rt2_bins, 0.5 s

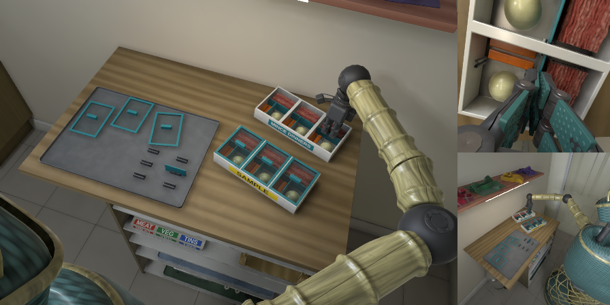R 839 -526 53, 0 1 -100, 87 -49 -1, 2. Base. Camera 43 -258 954, 58 5 -82, 16 -99 5

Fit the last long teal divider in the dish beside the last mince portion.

0 128 128 130 128 128 128 219 128 128 128
